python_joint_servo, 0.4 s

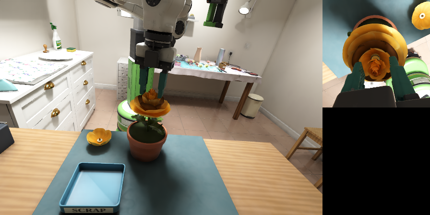R joints 80 103 -92 109 102 -84 68, 766 -283 238, 0 0 -100, -64 -77 0, 42. Torso joints 405. Camera 1136 -459 410, -76 44 -47, 43 89 14
arm.servo_j([1.399, 1.801, -1.602, 1.910, 1.777, -1.467, 1.188])
arm.gripper.move(0.042)
torso.move(0.405)

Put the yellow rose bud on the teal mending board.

arm.servo_j([1.399, 1.800, -1.603, 1.909, 1.777, -1.468, 1.187])
arm.gripper.move(0.021)
